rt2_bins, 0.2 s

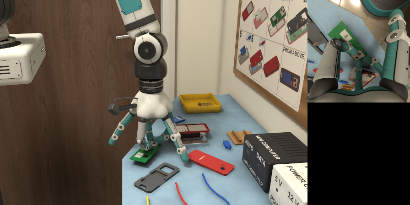R 442 -170 19, 0 0 -100, 61 79 0, 22, tips 0 -19 133, 99 -32 140, 11 16 133, -11 16 133, -101 -33 138. Camera 301 -857 400, 20 91 -35, 98 -21 -1

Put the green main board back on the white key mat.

0 140 132 147 128 128 107 244 128 128 128 128 128 128 128 128 128 128 128 128 131 129 130
